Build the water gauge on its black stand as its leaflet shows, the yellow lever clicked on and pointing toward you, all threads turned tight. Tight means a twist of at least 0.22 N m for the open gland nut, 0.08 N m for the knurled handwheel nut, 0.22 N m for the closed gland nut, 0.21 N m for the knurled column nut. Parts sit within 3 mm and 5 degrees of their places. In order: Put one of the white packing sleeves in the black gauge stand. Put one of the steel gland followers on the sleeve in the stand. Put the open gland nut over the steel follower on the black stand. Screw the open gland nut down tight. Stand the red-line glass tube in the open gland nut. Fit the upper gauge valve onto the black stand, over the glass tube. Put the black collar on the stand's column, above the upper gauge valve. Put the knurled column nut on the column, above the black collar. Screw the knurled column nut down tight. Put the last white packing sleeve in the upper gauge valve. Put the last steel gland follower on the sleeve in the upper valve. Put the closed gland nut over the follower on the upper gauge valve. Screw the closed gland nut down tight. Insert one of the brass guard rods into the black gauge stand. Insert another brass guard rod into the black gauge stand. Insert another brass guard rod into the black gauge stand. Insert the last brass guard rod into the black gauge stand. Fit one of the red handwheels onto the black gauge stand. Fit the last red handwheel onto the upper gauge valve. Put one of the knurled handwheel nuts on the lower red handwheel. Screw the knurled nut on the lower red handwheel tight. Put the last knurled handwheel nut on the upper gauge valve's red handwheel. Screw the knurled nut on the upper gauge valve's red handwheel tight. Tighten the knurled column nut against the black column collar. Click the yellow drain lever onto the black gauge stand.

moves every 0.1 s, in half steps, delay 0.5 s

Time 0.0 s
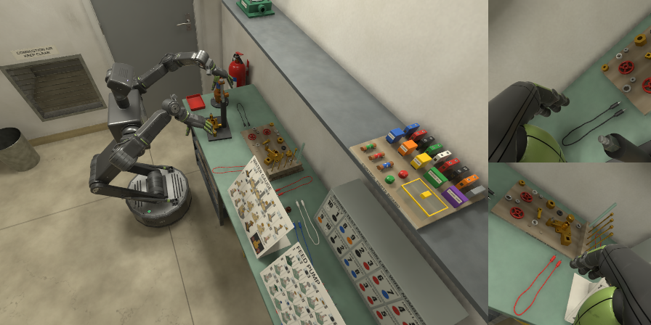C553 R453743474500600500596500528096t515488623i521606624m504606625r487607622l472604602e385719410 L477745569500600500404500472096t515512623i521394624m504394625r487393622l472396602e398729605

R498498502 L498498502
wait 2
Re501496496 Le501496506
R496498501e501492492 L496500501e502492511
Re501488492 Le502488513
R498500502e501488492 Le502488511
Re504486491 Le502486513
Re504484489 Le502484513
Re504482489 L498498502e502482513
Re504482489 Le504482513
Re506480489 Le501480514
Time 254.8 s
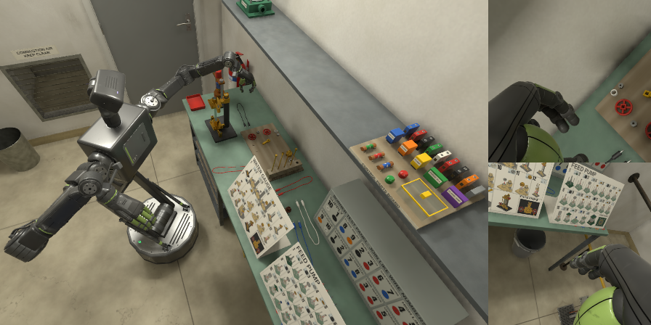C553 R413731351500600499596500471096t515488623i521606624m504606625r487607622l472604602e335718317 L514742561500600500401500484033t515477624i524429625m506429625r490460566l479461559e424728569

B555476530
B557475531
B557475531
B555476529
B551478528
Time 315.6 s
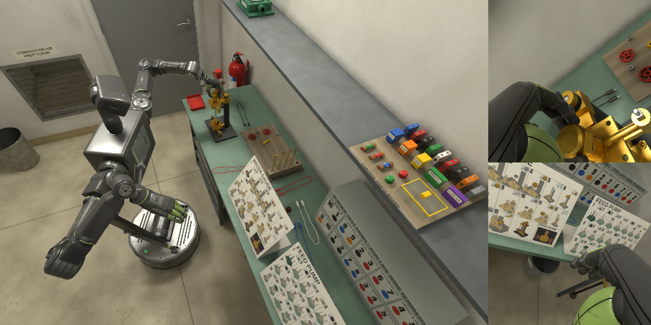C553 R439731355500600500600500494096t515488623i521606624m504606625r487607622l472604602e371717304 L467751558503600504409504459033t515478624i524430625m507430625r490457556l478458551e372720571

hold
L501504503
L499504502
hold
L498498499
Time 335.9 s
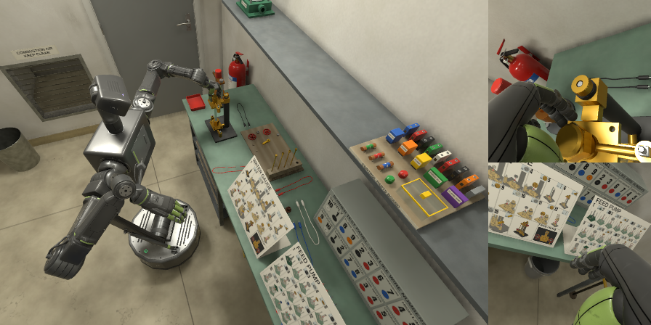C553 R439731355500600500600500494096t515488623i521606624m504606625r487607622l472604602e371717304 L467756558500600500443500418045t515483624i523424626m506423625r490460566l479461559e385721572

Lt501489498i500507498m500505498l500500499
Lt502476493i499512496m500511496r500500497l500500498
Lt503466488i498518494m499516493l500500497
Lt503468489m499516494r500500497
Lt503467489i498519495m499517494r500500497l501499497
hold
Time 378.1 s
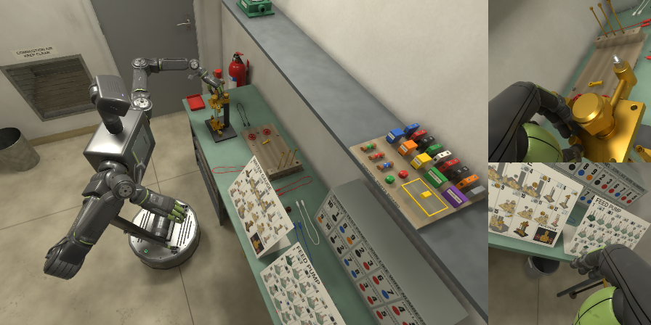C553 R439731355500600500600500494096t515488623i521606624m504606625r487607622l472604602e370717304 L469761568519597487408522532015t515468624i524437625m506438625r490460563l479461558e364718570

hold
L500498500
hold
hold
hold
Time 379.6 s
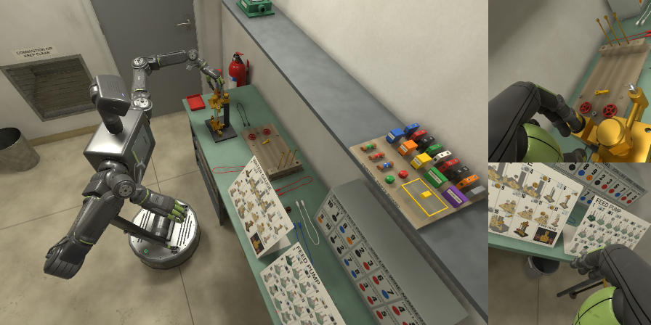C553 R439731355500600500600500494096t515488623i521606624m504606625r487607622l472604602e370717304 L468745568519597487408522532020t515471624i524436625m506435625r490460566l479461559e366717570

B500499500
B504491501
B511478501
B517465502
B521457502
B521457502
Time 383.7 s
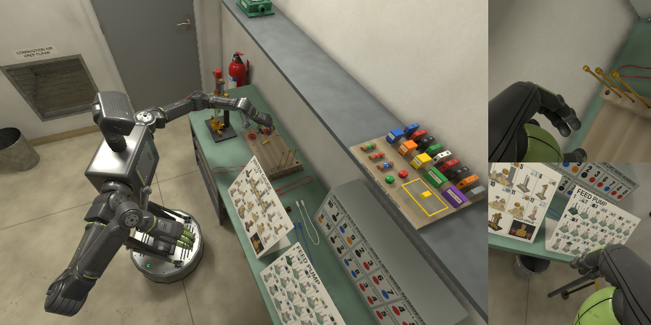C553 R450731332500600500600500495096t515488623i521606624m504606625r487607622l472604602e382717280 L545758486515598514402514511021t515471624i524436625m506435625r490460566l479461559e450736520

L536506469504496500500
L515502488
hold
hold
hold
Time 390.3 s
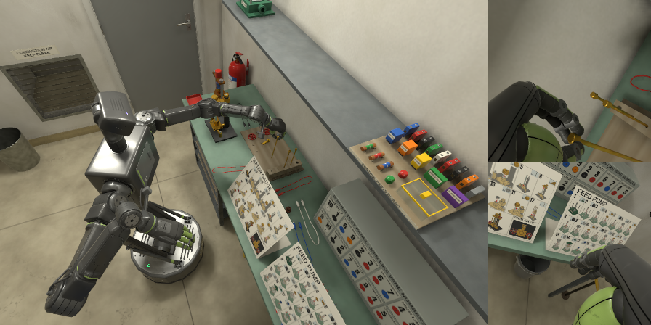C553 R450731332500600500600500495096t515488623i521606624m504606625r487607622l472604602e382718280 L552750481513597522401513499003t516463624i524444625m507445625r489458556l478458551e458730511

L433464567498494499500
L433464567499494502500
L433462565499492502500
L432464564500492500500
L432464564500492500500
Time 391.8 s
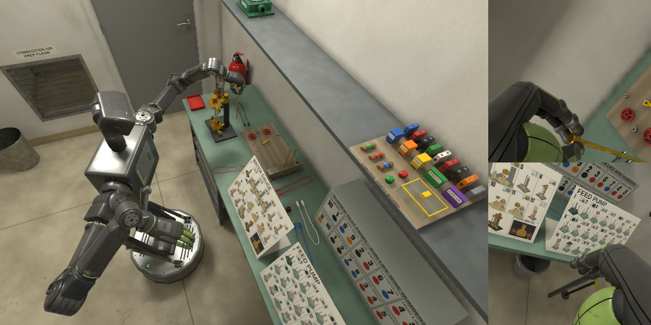C553 R450731332500600500600500495096t515488623i521606624m504606625r487607622l472604602e382717280 L498722536509597522403514478003t516463624i524444625m507445625r489458556l478458551e412724545

L475484523
L489492508
hold
hold
hold
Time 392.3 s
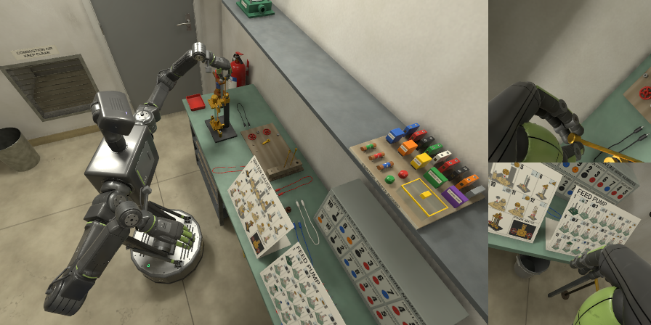C553 R450731332500600500600500495096t515488623i521606624m504606625r487607622l472604602e382717280 L481714553508597522405515472003t516463624i524444625m507445625r489458556l478458551e400722547

hold
L499498497
L500498496
hold
hold
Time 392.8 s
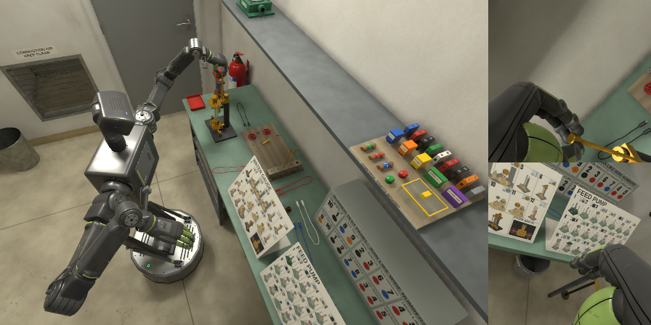C553 R450731332500600500600500495096t515488623i521606624m504606625r487607622l472604602e382717280 L479712555508597522405514471003t516463624i524444625m507445625r489458556l478458551e400722547

L501496498
hold
hold
hold
hold
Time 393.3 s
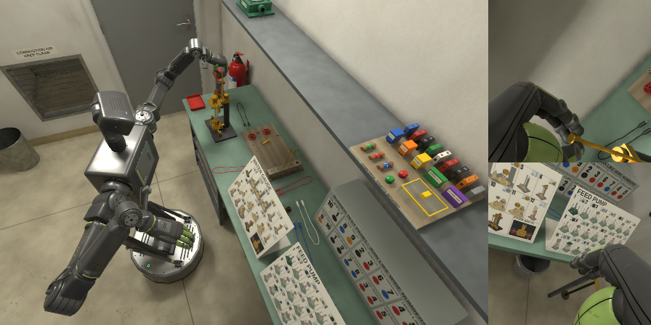C553 R450731332500600500600500495096t515488623i521606624m504606625r487607622l472604602e382717280 L479713554508597522405514471003t516463624i524444625m507445625r489458556l478458551e400722547

L501500498
L503500499
L502500501
L502498501
hold
hold
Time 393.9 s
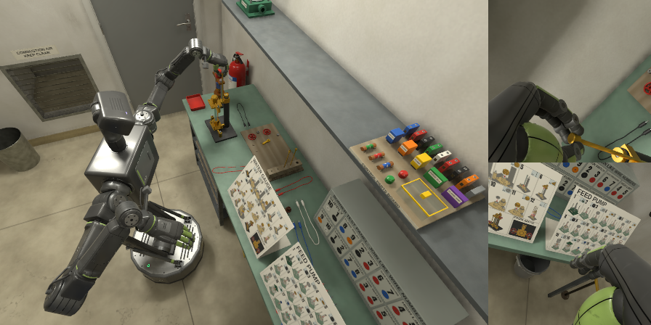C553 R450731332500600500600500495096t515488623i521606624m504606625r487607622l472604602e382717280 L479713554508597522405514471003t516463624i524444625m507445625r489458556l478458551e400722547

hold
L499498497
Lt501483494m499508496r500499499
hold
hold
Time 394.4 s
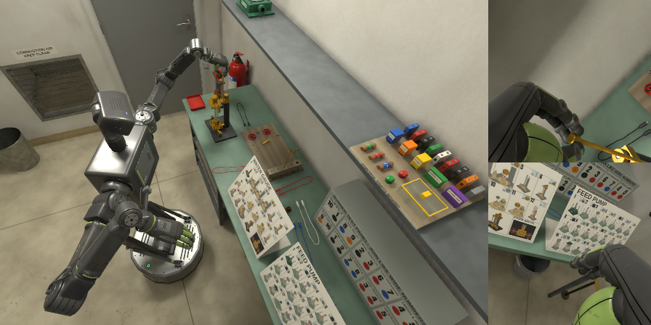C553 R450731332500600500600500495096t515488623i521606624m504606625r487607622l472604602e382717280 L480713555508597522405514471003t516463624i524444625m507445625r489458556l478458551e400722547

L496498498
L495500497
L493500496
L489502495
L487502495
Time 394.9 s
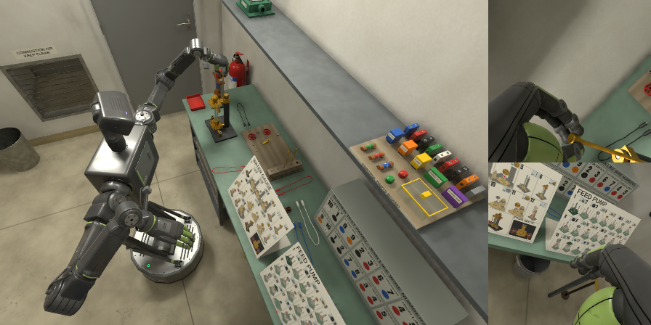C553 R450731332500600500600500495096t515488623i521606624m504606625r487607622l472604602e382717280 L480713555508597522405514471003t516463624i524444625m507445625r490457556l478458551e400722547

L487502495
L488502494
L488502494
L491502495
L493502496
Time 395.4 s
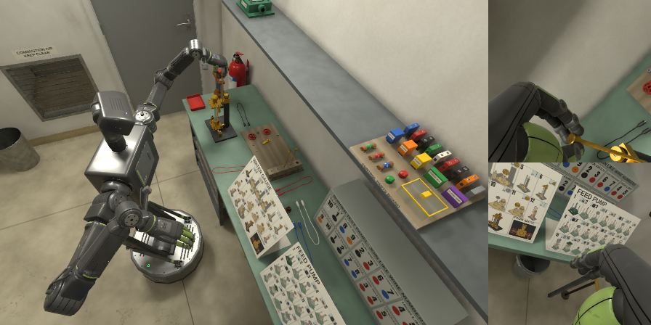C553 R450731332500600500600500495096t515488623i521606624m504606625r487607622l472604602e382717280 L478714554508597522405514471003t516463624i524444625m507445625r490457556l478458551e398722547

hold
hold
hold
hold
hold
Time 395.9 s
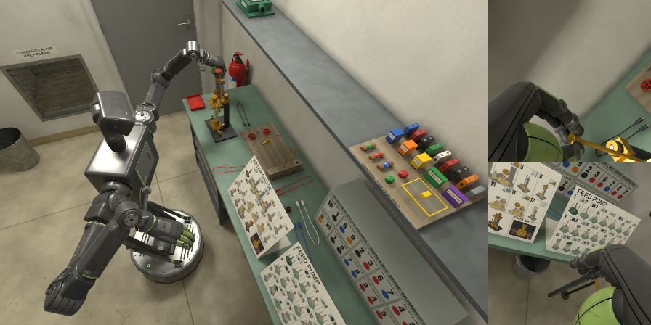C553 R450731332500600500600500495096t515488623i521606624m504606625r487607622l472604602e382717280 L475715553508597522405514471003t516463624i524444625m507445625r490457556l478458551e394722548

hold
hold
hold
hold
L496500498
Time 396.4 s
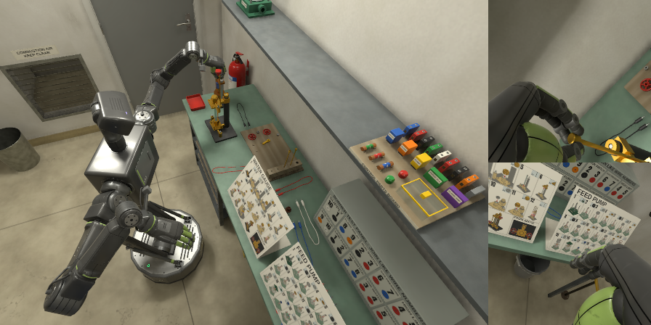C553 R450731332500600500600500495096t515488623i521606624m504606625r487607622l472604602e382717280 L475715553508597522405514471003t516463624i524444625m507445625r490457556l478458551e394722548

L496502498
L499502497
L501502498
hold
L498500499
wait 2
L498502499
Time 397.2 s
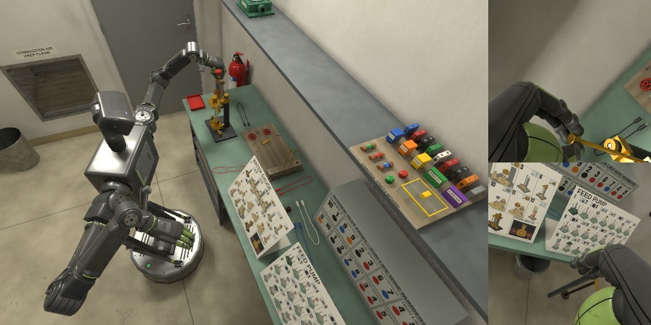C553 R450731332500600500600500495096t515488623i521606624m504606625r487607622l472604602e382717280 L475716553508597522405514471003t516463624i524444625m507445625r490457556l478458551e393722548

L498506499
hold
hold
L501498498
hold
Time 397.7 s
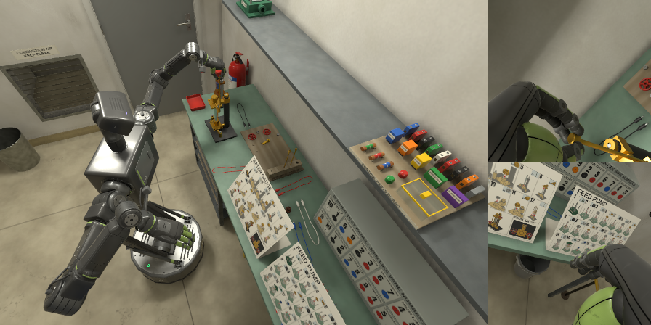C553 R450731332500600500600500495096t515488623i521606624m504606625r487607622l472604602e382717280 L475717553508597522405514471003t516463624i524444625m507445625r490457556l478458551e392722548

hold
L502508496
L504518497501498503500
L501526498501494503500e495504502
L501530498500488500500
L500536500501478498500
L499544497502470501500
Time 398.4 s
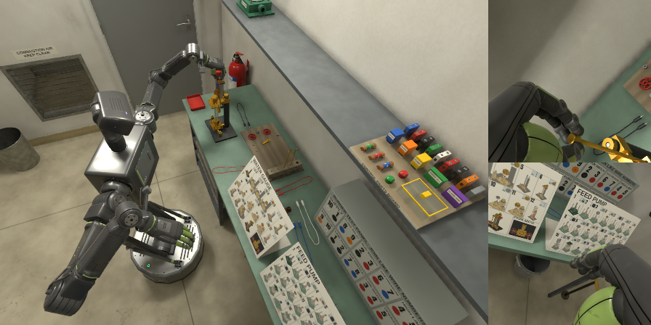C553 R450731332500600500600500495096t515488623i521606624m504606625r487607622l472604602e382717280 L475718553508597522405514471003t516463624i524444625m507445625r490457556l478458551e391722548

L499550497502466501500
L501550498500464500500
L503550499500464500500
L503548499500468500500
L501542498500472500500
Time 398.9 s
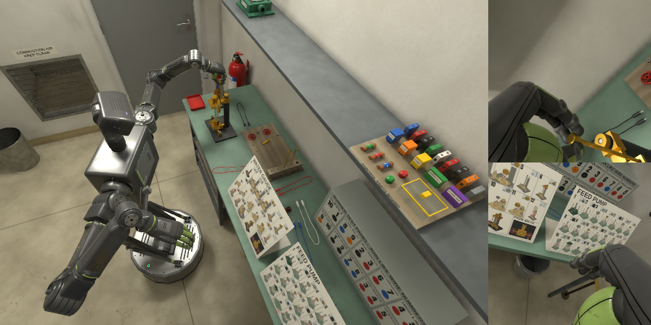C553 R450731332500600500600500495096t515488623i521606624m504606625r487607622l472604602e382717280 L476727553504597523410514460003t516463624i524444625m507445625r490457556l478458551e388722548

L499534497502474501500
L499526497502482501500
L500518500500492500500
L500508500
hold
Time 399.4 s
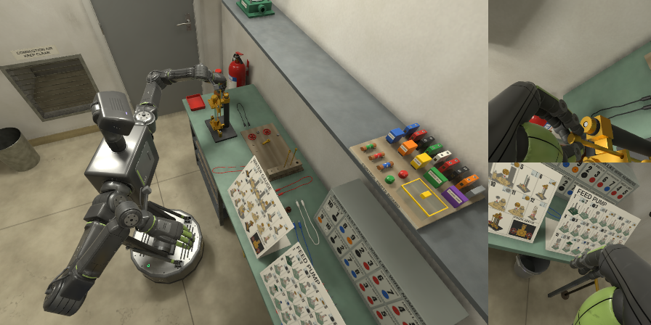C553 R450731332500600500600500495096t515488623i521606624m504606625r487607622l472604602e382717280 L476741553497597523427513433003t516463624i524444625m507445625r490457556l478458551e391722548

L498498499500500500500
hold
hold
L499500497
L499506497501500498500
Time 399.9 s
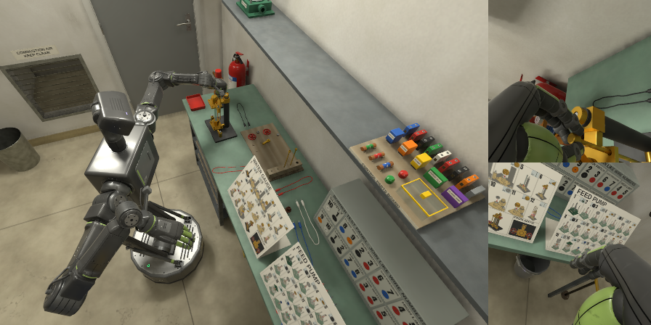C553 R450731332500600500600500495096t515488623i521606624m504606625r487607622l472604602e382717280 L476747553494597523435513425003t515463624i524444625m507445625r490457556l478458551e392723548

L498514499
L496522498499500497500
L496526500500500496500
L496528500501500494500
L496530498
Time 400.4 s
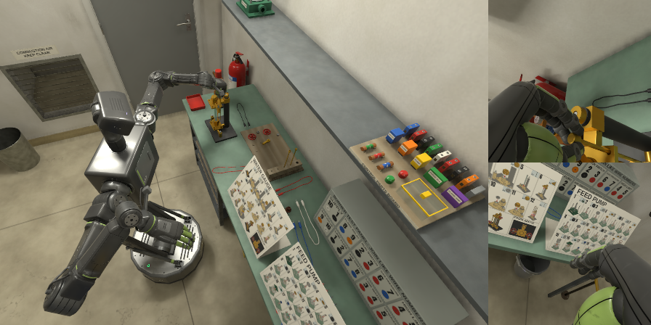C553 R450731332500600500600500495096t515488623i521606624m504606625r487607622l472604602e382717280 L476748553494597523435514425003t515463624i524444625m507445625r490457556l478458551e392723548

L496528498500500496500
L496522498
L496514498501500498500
L498506499
hold
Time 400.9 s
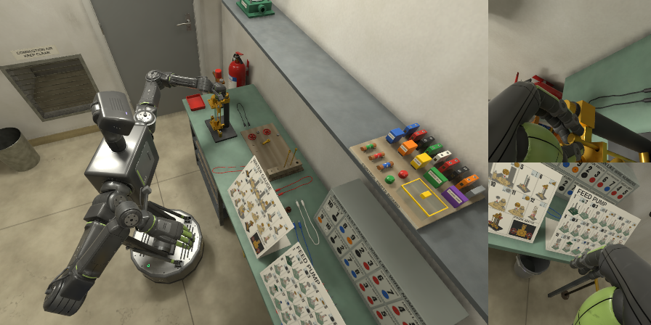C553 R450731332500600500600500495096t515488623i521606624m504606625r487607622l472604602e382717280 L475756553498597523435516425003t515463624i524444625m507445625r490457556l478458551e388721548

hold
hold
hold
hold
hold
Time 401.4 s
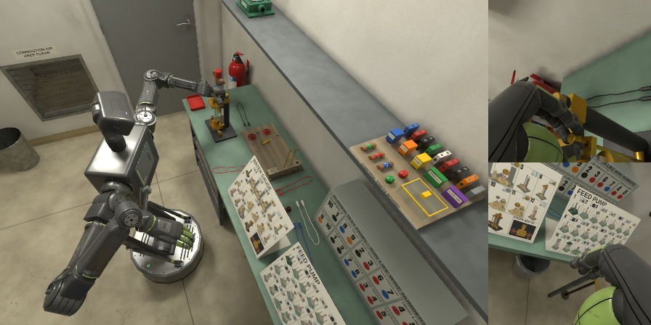C553 R450731332500600500600500495096t515488623i521606624m504606625r487607622l472604602e382717280 L475760553499597523436517425003t515463624i524444625m507445625r490457556l478458551e386721547

hold
L500500500497500501500
hold
L498498499497500501500
L498498499
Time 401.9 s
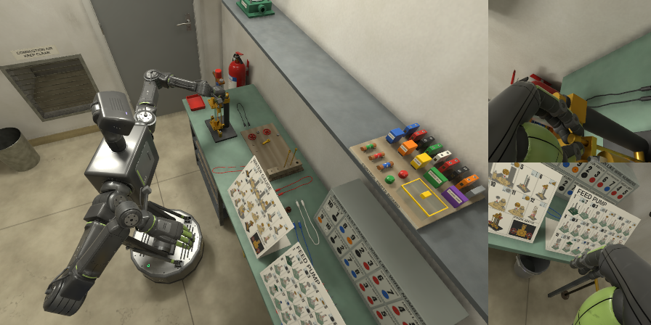C553 R450731332500600500600500495096t515488623i521606624m504606625r487607622l472604602e382717280 L475760553499597523436517425003t515463624i524444625m507445625r490457556l478458551e386721547

hold
hold
L501502498
L501506498
L499508497
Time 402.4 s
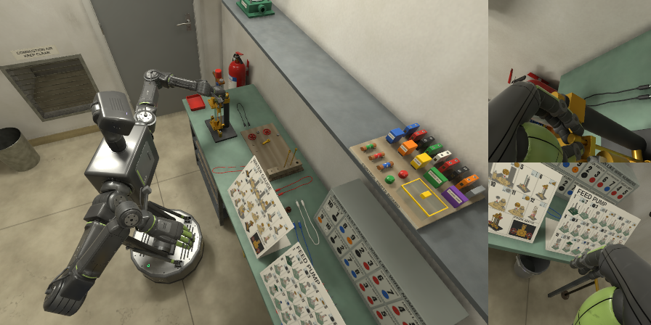C553 R450731332500600500600500495096t515488623i521606624m504606625r487607622l472604602e382717280 L475760553499598521436515425003t515463624i524444625m507445625r490457556l478458551e386721547

L498506499
hold
L498500499
hold
hold
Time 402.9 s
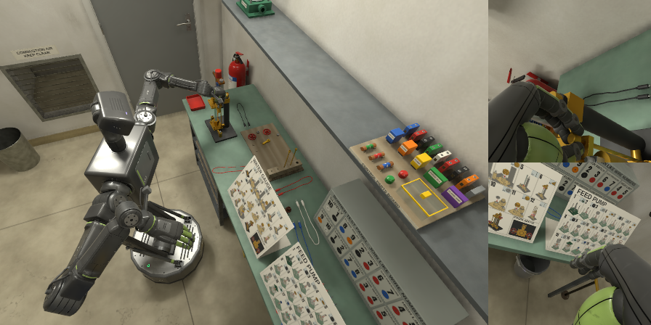C553 R450731332500600500600500495096t515488623i521606624m504606625r487607622l472604602e382717280 L475761552499598521436515425003t515463624i524444625m507445625r490457556l478458551e386721547

L501500498
L501502498
hold
L500502500
hold
hold
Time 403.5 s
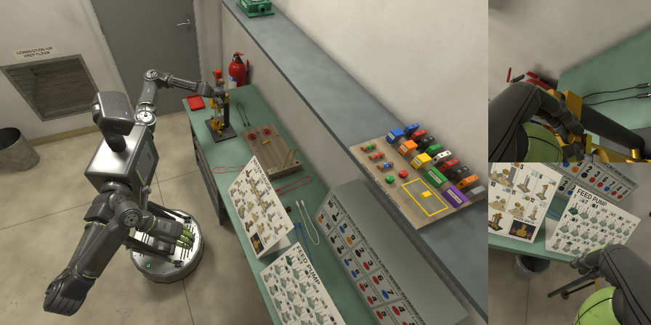C553 R450731332500600500600500495096t515488623i521606624m504606625r487607622l472604602e382717280 L475762552499598521436515425003t515463624i524444625m507445625r490457556l478458551e386721547

Lt500491497i499506498m500504498
Lt500501500i500501500m500501500
Lt500502500i500498500m500498500
Lt500504500i500496500m500496500
Lt500504500i500496499
Li500497500m500497500
Lt500505501
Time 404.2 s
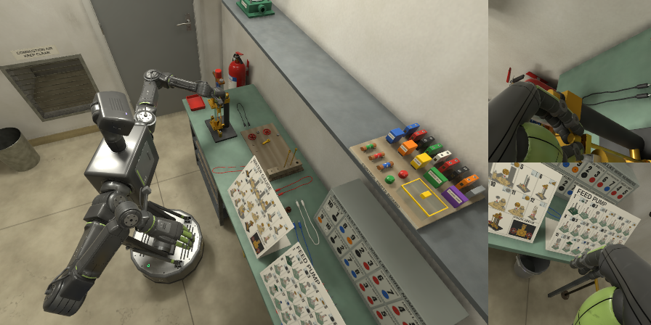C553 R450731332500600500600500495096t515488623i521606624m504606625r487607622l472604602e382717280 L475762552499598521436515425004t515463624i525444626m507444626r490457556l478458551e386721547

hold
L498498499t500506501
L498492499
L499482497t500506501
L499474497t500505501
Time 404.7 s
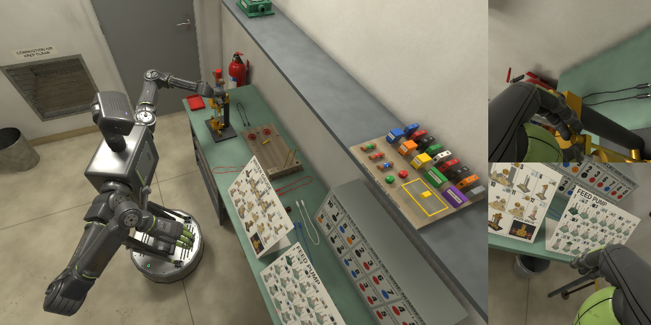C553 R450731332500600500600500495096t515488623i521606624m504606625r487607622l472604602e382717280 L475762553499598521436515425011t515465623i525439626m507440626r490457556l478458551e386721547

L498474499t500500501m500498500r500501502l500501501
L500478500t500497500i499500500r500502504l501502503
L500486500l500501503
Lr500501506l501501505
hold
L499498497r500500504l500500503
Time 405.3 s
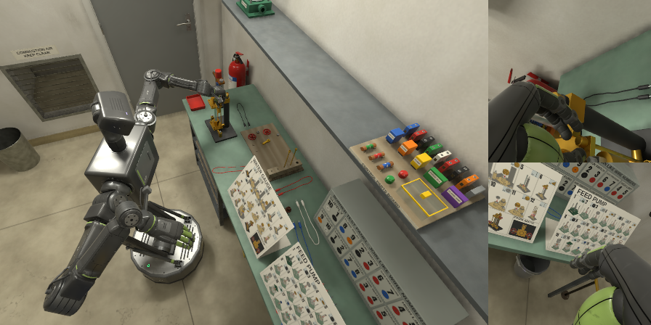C553 R450731332500600500600500495096t515488623i521606624m504606625r487607622l472604602e382717280 L475758552499598521436515425017t515471624i525439626m507440626r490457556l478458551e386721548

Lr500501503l500500502
L507488495498500499500t500503500i500497500m500497500r500500502l500500502
L523474489498502499500r500500502
L547468479498506499500
L573474467496512498500l501501501
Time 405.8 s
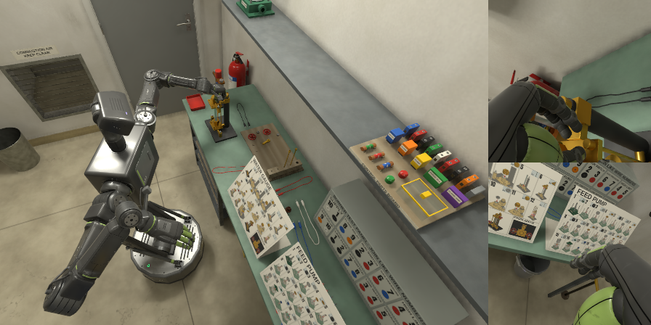C553 R450731332500600500600500495096t515488623i521606624m504606625r487607622l472604602e382717280 L475756553499598521436515425015t515468624i524439626m507438626r490459563l479460557e387721548

L588484459496514498500
L591492457496512498500e592520486
L594496456495512497500e588514482
L594498456495514497500e583510477
L580498462496512498500e571508475
